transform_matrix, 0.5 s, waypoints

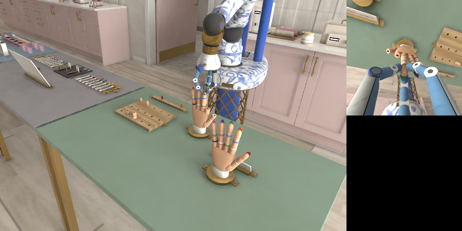R 542 -5 215, -2 -5 -100, -58 -81 5, 12, tips 0 -14 146, 12 6 146, -12 7 146. Base. Camera 1477 210 622, -82 -31 -49, -36 93 2
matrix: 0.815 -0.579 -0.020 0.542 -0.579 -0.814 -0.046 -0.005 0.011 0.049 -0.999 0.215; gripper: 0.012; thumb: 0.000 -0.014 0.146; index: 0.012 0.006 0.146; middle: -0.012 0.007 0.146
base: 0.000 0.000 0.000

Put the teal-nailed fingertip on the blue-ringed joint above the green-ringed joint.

matrix: 0.815 -0.579 -0.019 0.543 -0.579 -0.814 -0.046 -0.006 0.012 0.049 -0.999 0.209; gripper: 0.000; thumb: 0.000 0.001 0.138; index: -0.009 -0.004 0.133; middle: 0.006 -0.003 0.134
